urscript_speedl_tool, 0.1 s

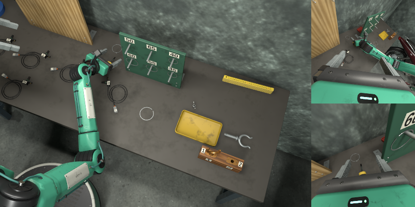R -209 1208 741, 52 50 69, 79 3 -61, 79. L -506 896 631, 76 64 11, 29 -20 -94, 110. Base. Camera 1289, 0 92 38, 100 0 0

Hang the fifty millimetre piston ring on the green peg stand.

speedl(in_tool([0.032, -0.109, 0.139, -0.25, -0.59, 0.07]), a=5) # right
rq_move(69) # right
speedl(in_tool([0.000, 0.000, 0.000, 0.00, 0.00, 0.00]), a=5) # left
rq_move(0) # left
set_base([0.000, 0.000, 0.00])
